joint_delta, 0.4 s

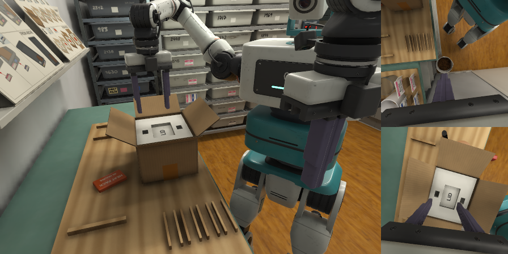R joints 17 129 -3 125 -50 82 -33, 289 -371 232, 0 -1 -100, -85 52 -1, 78. L joints 135 28 -112 100 -52 86 -63, 407 112 254, 0 0 -100, -81 58 0, 0. Torso joints 353. Base. Camera 737 132 488, -70 -55 -45, -61 79 -3

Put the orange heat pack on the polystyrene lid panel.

R365483615344492565285500 B500500500
